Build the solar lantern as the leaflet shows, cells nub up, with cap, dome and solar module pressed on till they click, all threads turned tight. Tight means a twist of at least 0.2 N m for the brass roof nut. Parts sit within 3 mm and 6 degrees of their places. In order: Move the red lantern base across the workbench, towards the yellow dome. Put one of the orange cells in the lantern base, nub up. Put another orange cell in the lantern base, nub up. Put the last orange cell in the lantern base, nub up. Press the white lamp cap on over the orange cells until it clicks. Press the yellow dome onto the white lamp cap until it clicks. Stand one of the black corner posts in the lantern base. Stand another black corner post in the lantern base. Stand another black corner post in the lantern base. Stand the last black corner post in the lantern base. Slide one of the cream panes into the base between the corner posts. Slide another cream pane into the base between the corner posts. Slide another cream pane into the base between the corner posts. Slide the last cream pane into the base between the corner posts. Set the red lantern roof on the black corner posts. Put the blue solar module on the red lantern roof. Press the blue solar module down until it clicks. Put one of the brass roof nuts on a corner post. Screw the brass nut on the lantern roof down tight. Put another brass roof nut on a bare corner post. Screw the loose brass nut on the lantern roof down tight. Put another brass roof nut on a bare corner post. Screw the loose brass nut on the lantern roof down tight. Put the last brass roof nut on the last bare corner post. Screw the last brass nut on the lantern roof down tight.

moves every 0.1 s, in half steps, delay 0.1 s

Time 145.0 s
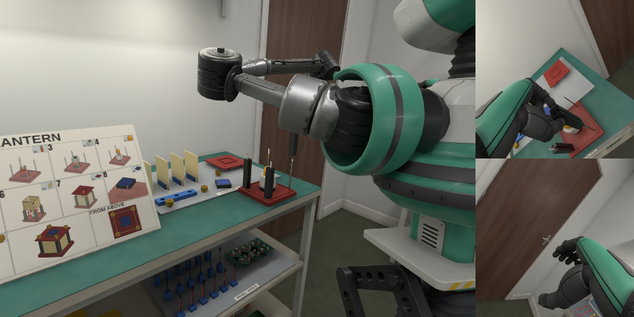C517 R676519522489577563487436575071t515504625i521590625m504590625r488590622l473591609e732511403 L549538472496600503550505414005t517467623i515439625m507455563r490457556l478458551e489499404

hold
hold
L500500500502496501500
L500500500503488499500t500476491i505527488
L503502499503486499500
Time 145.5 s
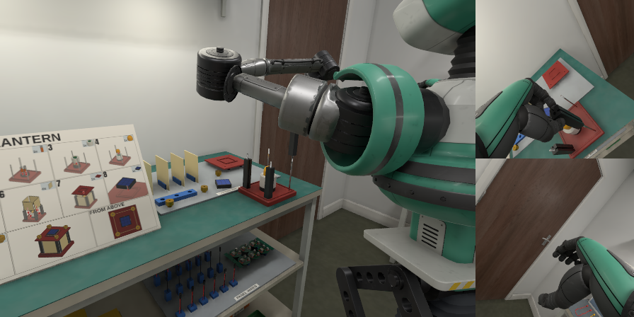C517 R676519522489577563487436575071t515504625i521590625m504590625r488590622l473591609e732511403 L549538472497600504553505416006t516467624i515439625m507455563r490457556l478458551e489499405

L503504499503492499500
L500508500
L498508499t504475490
L501498498
hold
